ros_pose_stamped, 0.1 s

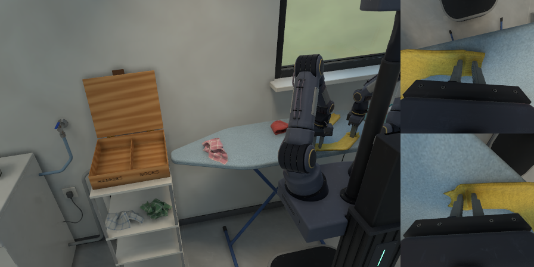R 394 -302 894, 0 0 -100, -62 78 0, 18. L 349 -72 894, 1 0 -100, 30 95 0, 20. Base. Camera -713 662 1745, 84 -12 -53, -18 -98 -7
right_pose: {position: {x: 0.3943, y: -0.3024, z: 0.8935}, orientation: {x: -0.328, y: 0.945, z: 0.000, w: 0.001}}
right_gripper: {position: 0.0177}
left_pose: {position: {x: 0.3492, y: -0.0724, z: 0.8936}, orientation: {x: 0.153, y: 0.988, z: 0.001, w: 0.003}}
left_gripper: {position: 0.0199}
base: {forward: 0.0000, left: 0.0000, turn_left: 0.000}

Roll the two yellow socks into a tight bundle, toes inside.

right_pose: {position: {x: 0.3943, y: -0.3023, z: 0.8916}, orientation: {x: -0.328, y: 0.945, z: 0.001, w: 0.000}}
right_gripper: {position: 0.0109}
left_pose: {position: {x: 0.3485, y: -0.0717, z: 0.8910}, orientation: {x: 0.153, y: 0.988, z: 0.001, w: -0.001}}
left_gripper: {position: 0.0097}
